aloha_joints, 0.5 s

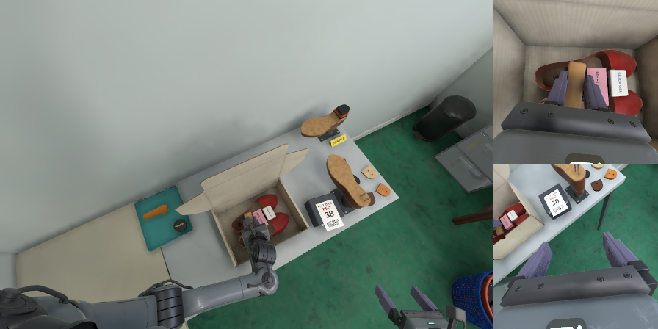R joints -19 100 -58 125 28 -12 -110, 290 -406 1078, 62 23 -75, 31 -95 -4, 94. L joints -1 -8 -55 60 70 -41 -149, 364 59 876, 52 38 -77, 59 -81 0, 32. Torso joints 681. Base. Head 20 66. Camera 216 20 1791, 38 14 -91, 34 -94 0
[-0.012, -0.147, -0.969, 1.053, 1.230, -0.716, -2.593, 0.34, -0.328, 1.753, -1.020, 2.184, 0.492, -0.217, -1.912, 1.00, 0.681, 0.000, 0.000, 0.000, 0.349, 1.150]

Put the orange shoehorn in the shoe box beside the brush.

[-0.017, -0.139, -0.976, 1.092, 1.259, -0.730, -2.629, 0.50, -0.328, 1.753, -1.020, 2.184, 0.491, -0.217, -1.912, 1.00, 0.681, 0.000, 0.000, 0.000, 0.348, 1.150]
